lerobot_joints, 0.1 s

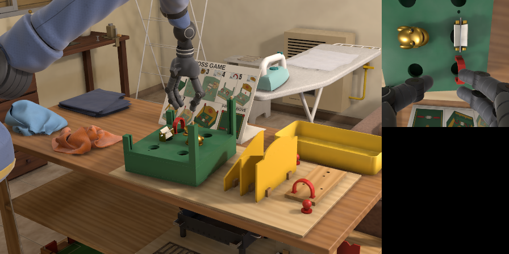R joints -24 130 5 113 -50 24 60, 640 -560 206, 3 4 -100, 31 95 5, 38, tips 0 -30 176, 15 29 178, -15 30 178. Torso joints 659. Base. Camera -1088 -1122 807, 89 28 -35, 29 -96 -4
{"j1.pos": -24.5, "j2.pos": 129.6, "j3.pos": 5.3, "j4.pos": 112.8, "j5.pos": -50.4, "j6.pos": 23.7, "j7.pos": 60.5, "grip.pos": 25, "thumb_x.pos": 0.0, "thumb_y.pos": -30.5, "thumb_z.pos": 176.2, "index_x.pos": 15.2, "index_y.pos": 29.4, "index_z.pos": 178.2, "middle_x.pos": -15.2, "middle_y.pos": 29.8, "middle_z.pos": 177.9, "t1.pos": 659.0, "forward.pos": 0.0, "left.pos": 0.0, "turn_left.pos": 0.0}

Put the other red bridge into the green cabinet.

{"j1.pos": -17.4, "j2.pos": 126.7, "j3.pos": 0.2, "j4.pos": 111.7, "j5.pos": -54.9, "j6.pos": 25.2, "j7.pos": 64.4, "grip.pos": 25, "thumb_x.pos": 0.0, "thumb_y.pos": -30.6, "thumb_z.pos": 176.1, "index_x.pos": 15.2, "index_y.pos": 29.5, "index_z.pos": 178.1, "middle_x.pos": -15.2, "middle_y.pos": 29.8, "middle_z.pos": 177.8, "t1.pos": 658.9, "forward.pos": 0.1, "left.pos": 0.2, "turn_left.pos": 0.0}
